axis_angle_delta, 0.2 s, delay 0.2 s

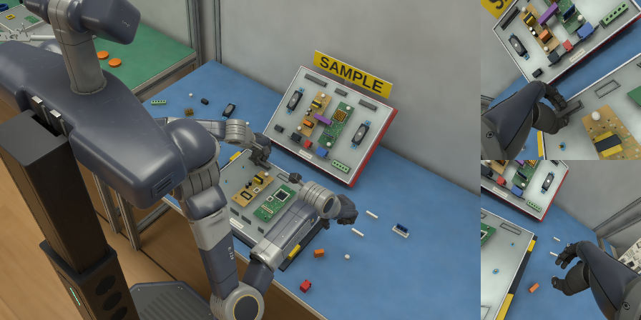R 417 -403 953, 0 0 -100, 98 -21 0, 25, tips 15 27 124, 24 67 125, 6 67 125, -10 40 66, -21 39 59. L 549 -41 847, 1 -1 -100, -100 -2 -1, 16, tips 14 -31 124, 23 -62 125, 6 -61 124, -10 -43 57, -22 -42 51. Base. Camera -307 -677 1978, 52 44 -73, 65 -76 1

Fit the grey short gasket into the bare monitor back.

right position: 0.0 0.0 0.0; thumb: 0.0 0.0 0.1; little: -0.1 0.0 0.0
left position: 0.0 0.0 0.0; gripper: 1.9; thumb: 0.1 0.1 0.0; index: 0.0 -0.2 0.0; middle: 0.0 -0.2 0.1; ring: 0.0 0.2 0.7; little: 0.1 0.2 0.6
base: 0.0 0.0 0.0
